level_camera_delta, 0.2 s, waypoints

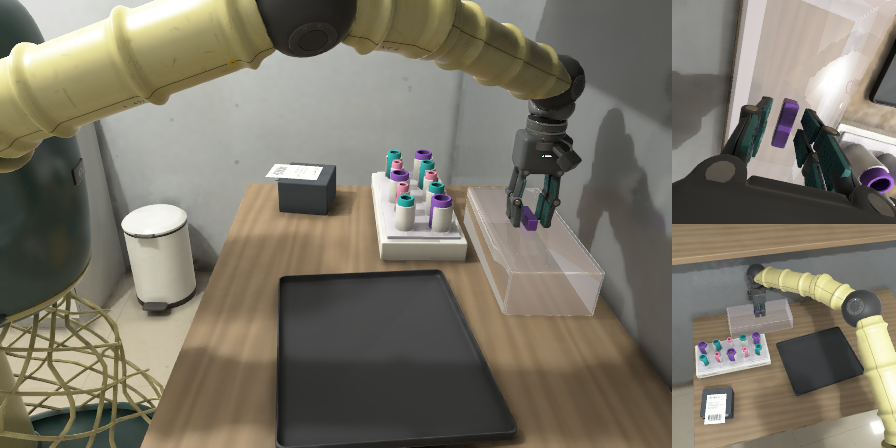R 346 421 845, 0 100 0, -100 0 2, 40. Base. Camera 526, 0 47 88, 100 0 0

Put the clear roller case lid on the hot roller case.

R500501500500500500467 B500500500
